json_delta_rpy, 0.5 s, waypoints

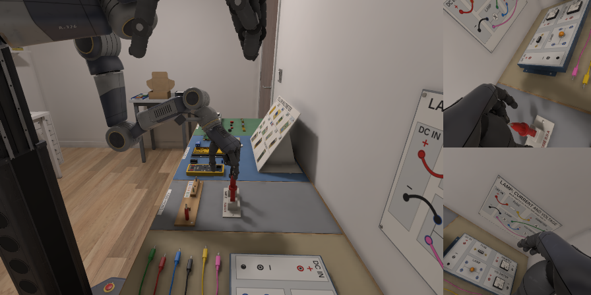R 489 -258 489, 0 0 -100, 100 0 0, 96, tips 15 -12 123, 21 106 124, 4 106 125, -13 107 122, -28 104 102. L 483 109 148, 1 -1 -100, -86 51 -1, 46, tips 16 -5 125, 15 -88 126, 6 -43 74, -10 -40 66, -21 -39 60. Base. Camera 548 -510 482, -11 92 -38, 99 12 0

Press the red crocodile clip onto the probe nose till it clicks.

{"right": {"position": {"x": -1.1, "y": -0.4, "z": 0.4}}, "left": {"position": {"x": -94.5, "y": -53.5, "z": -46.3}, "rotation": {"roll": -1.5, "pitch": -2.2, "yaw": 33.3}, "grip": 0.21, "thumb": {"thumb_x": -0.1, "thumb_y": -18.3, "thumb_z": 0.0}, "index": {"index_x": 0.0, "index_y": 15.9, "index_z": 0.1}, "middle": {"middle_x": 0.3, "middle_y": 0.2, "middle_z": 0.7}, "ring": {"ring_x": -0.1, "ring_y": -0.3, "ring_z": -0.6}, "little": {"little_x": 0.3, "little_y": -0.1, "little_z": 0.0}}, "base": {"forward": 0.2, "left": 0.1, "turn_left": 0.0}}
